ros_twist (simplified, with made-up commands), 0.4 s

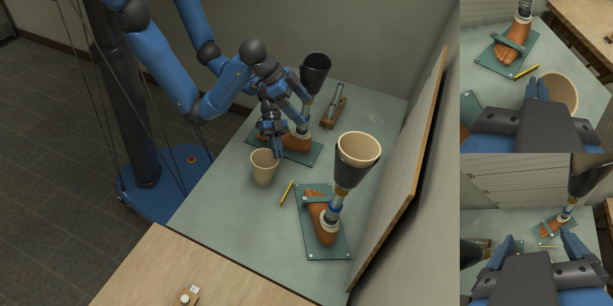R 586 -306 388, 70 -12 -71, -17 -98 0, 94. L 538 -261 133, 26 -78 -57, -90 -41 14, 5. Base. Camera 491 -1100 1044, -10 67 -74, 99 15 0

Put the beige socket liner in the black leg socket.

right_twist: {linear: {x: 0.000, y: 0.000, z: 0.000}, angular: {x: 0.00, y: 0.00, z: 0.00}}
right_gripper: {position: 0.094}
left_twist: {linear: {x: -0.003, y: 0.006, z: 0.049}, angular: {x: 0.00, y: 0.00, z: 0.00}}
left_gripper: {position: 0.000}
cmd_vel: {linear: {x: 0.000, y: 0.000}, angular: {z: 0.000}}
